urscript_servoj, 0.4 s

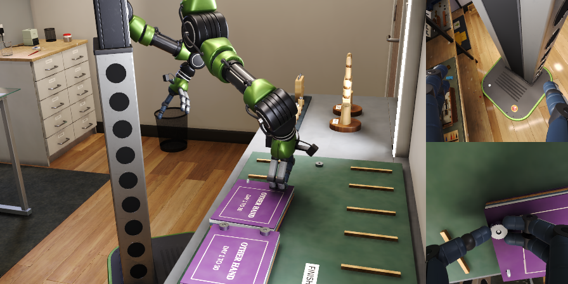R joints 73 16 58 32 -98 54, 251 -602 49, -2 1 -100, -63 -77 1, 14, tips 0 -15 129, 12 15 130, -12 15 131. L joints -1 -31 92 0 -101 -73, 79 133 35, -36 -61 -70, -58 74 -35, 126, tips 0 75 145, 12 -74 147, -12 -74 147. Torso joints 836. Base. Camera -147 -1640 612, 20 91 -37, 97 -23 -4
servoj([1.2792, 0.2712, 1.0133, 0.5498, -1.7056, 0.9413]) # right
rq_move(227) # right
set_thumb([0.000, -0.015, 0.129]) # right
set_index([0.012, 0.015, 0.130]) # right
set_middle([-0.012, 0.015, 0.131]) # right
servoj([-0.0099, -0.5383, 1.5979, 0.0035, -1.7639, -1.2805]) # left
rq_move(0) # left
set_thumb([0.000, 0.075, 0.145]) # left
set_index([0.012, -0.074, 0.147]) # left
set_middle([-0.012, -0.074, 0.147]) # left
set_torso([0.836])
set_base([0.000, 0.000, 0.0000])

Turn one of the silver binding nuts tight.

servoj([1.2983, 0.0661, 1.2843, 0.7019, -1.1542, 1.7320]) # right
rq_move(255) # right
set_thumb([0.000, -0.011, 0.126]) # right
set_index([0.012, 0.012, 0.129]) # right
set_middle([-0.012, 0.011, 0.129]) # right
set_base([0.000, 0.000, 0.0002])
